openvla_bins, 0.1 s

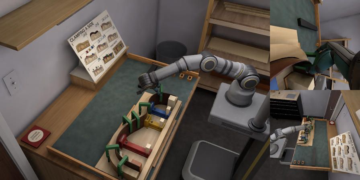R 143 3 1413, 51 63 59, 5 -71 71, 39, tips 10 5 104, 12 75 105, 5 38 53. Base. Camera 1105, 1 -72 -69

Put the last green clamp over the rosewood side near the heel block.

128 129 129 128 128 128 75 128 128 128 128 128 128 128 128 128 128 128 128
